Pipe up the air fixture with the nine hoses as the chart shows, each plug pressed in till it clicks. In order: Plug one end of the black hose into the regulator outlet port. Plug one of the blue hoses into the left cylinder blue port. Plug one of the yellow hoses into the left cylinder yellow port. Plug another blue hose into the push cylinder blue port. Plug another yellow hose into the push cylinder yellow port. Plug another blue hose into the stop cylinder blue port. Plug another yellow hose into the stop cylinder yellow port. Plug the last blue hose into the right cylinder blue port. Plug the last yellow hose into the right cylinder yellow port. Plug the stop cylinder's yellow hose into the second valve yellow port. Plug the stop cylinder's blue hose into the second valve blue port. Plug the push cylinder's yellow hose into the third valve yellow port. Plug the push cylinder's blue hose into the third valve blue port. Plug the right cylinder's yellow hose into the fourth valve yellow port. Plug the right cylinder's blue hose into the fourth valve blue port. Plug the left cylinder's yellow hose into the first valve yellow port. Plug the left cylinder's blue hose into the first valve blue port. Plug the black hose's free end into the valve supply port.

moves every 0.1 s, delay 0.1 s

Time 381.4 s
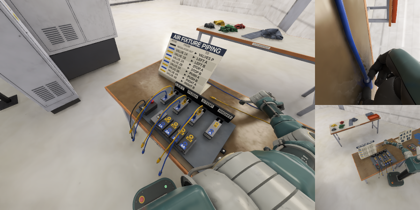C551 R681640343552568449572496569004t516533607i518561608m506544574r490540566l478539559e611583275 E477550

Rt503512492i503486491m500500498r500500497l501501498
R498503496t504521486i505479485m500500497
Rt503523486i504478485m500500497r500500497l501501497
R498503497t503523486i503477484m500500497r500500497
Rt503523485m500500497r500500497l500500498
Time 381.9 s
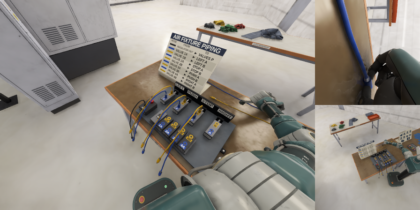C551 R680640342552568449572497569002t517534606i519560608m506544571r490541563l479540557e610583274 E477550

Rl502497501
hold
Rm500500499
hold
hold
Ri505476483
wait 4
R499493497500500502500e503493500
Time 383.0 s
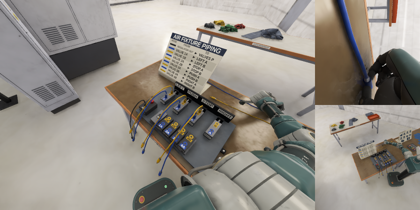C551 R681640342552568449572497569002t517535606i518560608m506544567r490540561l480537557e611583274 E477550

R499483497500500503500
R498470498504500501500
R497463499508500499500
R497463498511501495500
R497466499513502493500
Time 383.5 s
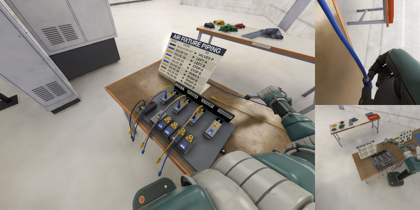C551 R680627342552573455572492569002t517535606i518559609m506544567r490540561l480537557e613578269 E477550

R497470499514502491500
R498471500514502490500
R498473499514502490500
R498473499514502491500e500504491
R497473499513502491500e500503492
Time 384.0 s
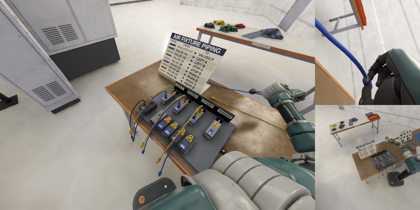C551 R680612343562573472571463560002t517535606i518559609m506544567r490540561l480537557e614582260 E477550

R497473500513502490500e499504494
R498474500513502490500e498506496
R498475499513503490500e498505497
R498476498513503489500e499503498
R498476498513503489500e499502499
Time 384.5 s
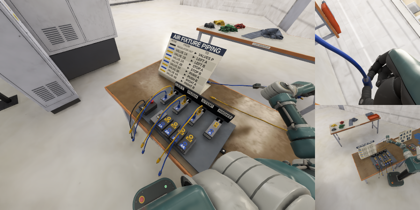C551 R679597344574566487564437544002t517535606i518559609m506544567r490540561l480537557e613585256 E477550

R498476498513503490500e499502501
R498476499513503490500
R498476499513503489500
R498476499513504489500
R498476498513504489500
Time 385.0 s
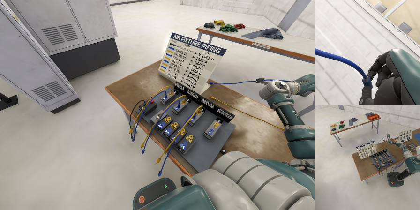C551 R679584344585552497552417523002t517535606i519559609m506544567r490540561l480537557e613587256 E477550

R498476498512503489500e501497506
R498478498511503490500e501495507
R499480499511503492500
R499484499509502493500
R498486499508502493500
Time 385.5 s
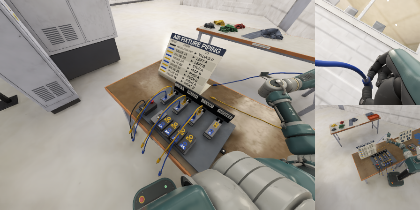C551 R679572343593537502537407501002t516535606i519559609m506544567r490540561l480537557e613586259 E477550

R498489498506502495500
R499491499504501497500
R499494499503500498500
R499496499502500498500
hold
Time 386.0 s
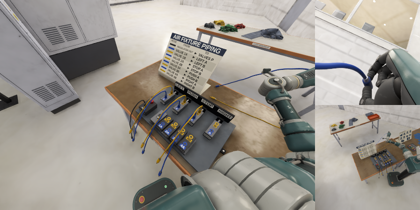C551 R679567343595530503530405492001t516535606i519559609m506544567r490540561l480537557e612586261 E477550

hold
hold
hold
R499498499
R499494499e501492502
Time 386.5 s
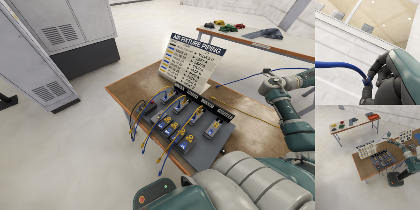C551 R679567343596529503529405492001t516535606i519559609m506544567r490540561l480537557e612586261 E477550

R499487499e501485502
R498481498e500480502
R498476498e500477502
R499471499e500475503
R499471499e500475503
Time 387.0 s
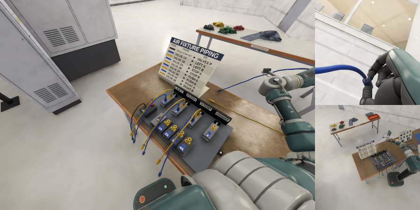C551 R679566343596529503529405492001t516535606i519559609m506544567r490540561l480537557e613587261 E477550

R499475499e500476502
R499477499e500477502
R499478499e500477502
R499476499e500477502
R498476499e500477502
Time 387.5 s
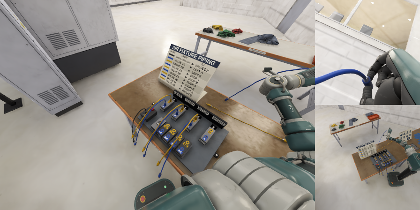C551 R679566343596529503529405492001t516535606i519559609m506544567r490540561l480537557e613586261 E477550

R498477499e500477502
R499478499e500477502
R499480498e500478502
R499485498e500480502
R499492499e500488502
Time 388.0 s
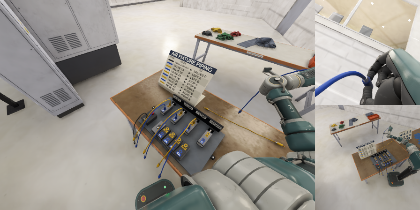C551 R679566343596529503529405492001t516535606i519559609m506544567r490540561l480537557e613586261 E477550

hold
hold
hold
hold
hold
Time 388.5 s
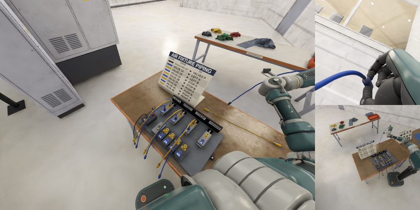C551 R679567343596529503529405492001t516535606i519559609m506544567r490540561l480537557e613585261 E477550

hold
hold
R496497491502499501500
R494495483504498501500
R492493474506498501500
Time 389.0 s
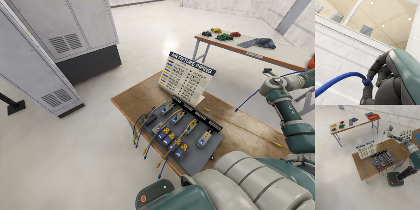C551 R678566341595530505530405491001t516535606i519559609m506544567r490540561l480537557e612586259 E477550

R490491468507497501500e496513473
R488489463508496501500e494514468
R487489460509496501500e491515467
R486489459509496501500e489516467
R485489460509495501500e487515466
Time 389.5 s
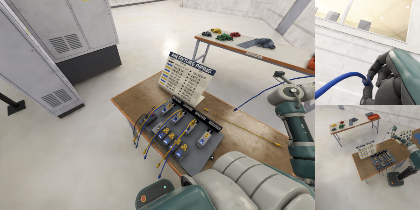C551 R673562324594531515534408479001t515535606i519559609m506544567r490540561l480537557e609594244 E477550

R483490461508494501500e485514466
R480492463507494502500e483513465
R479494466506493503500e483510467
R480494471505493503500e483508469
R482496476504493502500e484506473
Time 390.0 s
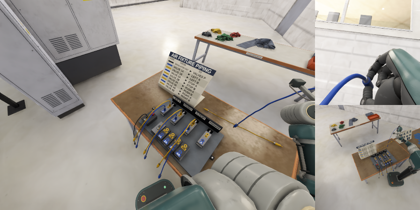C551 R664557304590532531540413472001t515535606i519559609m506544567r490540561l480537557e601602225 E477550

R484497480503494502500e486504477
R488498485502496502500e489503483
R491498490502497501500e492501488
R493499494e494501492
R495499496501499500500
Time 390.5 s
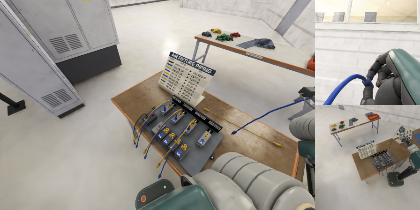C551 R657556296586533540545416472001t515535606i519559609m506544567r490540561l480537557e594604213 E477550

hold
R498499500
hold
hold
hold
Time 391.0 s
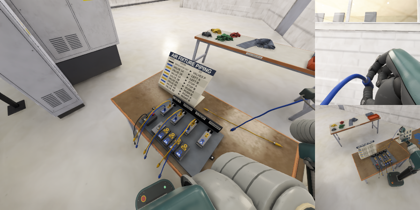C551 R657556295585533540546416471001t515535606i519559609m506544567r490540561l480537557e593604212 E477550

hold
R498500502
hold
hold
hold
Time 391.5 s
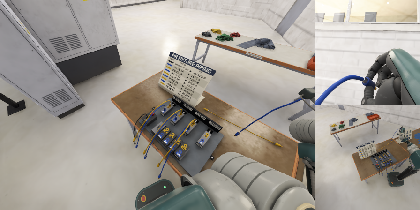C551 R657556296585533540546416471000t514536605i519558608m506544567r490540561l480537557e593604212 E477550

hold
hold
hold
hold
hold
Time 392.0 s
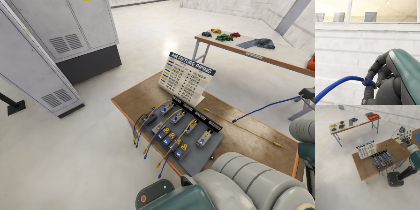C551 R657556296585533540546416471000t514536605i519558608m506544567r490540561l480537557e593604212 E477550

hold
hold
hold
hold
hold
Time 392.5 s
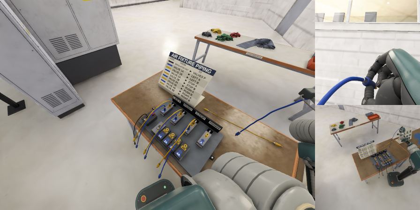C551 R657556296585533540546416471000t513536604i519558608m506544567r490540561l480537557e593604212 E477550

hold
hold
hold
hold
hold
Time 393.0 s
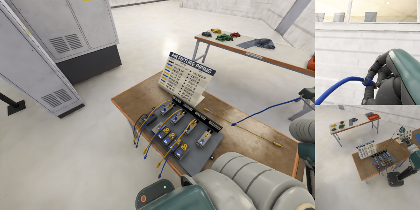C551 R657556296585533540546416471000t513536604i519558608m506544567r490540561l480537557e593604212 E477550

hold
hold
hold
hold
hold
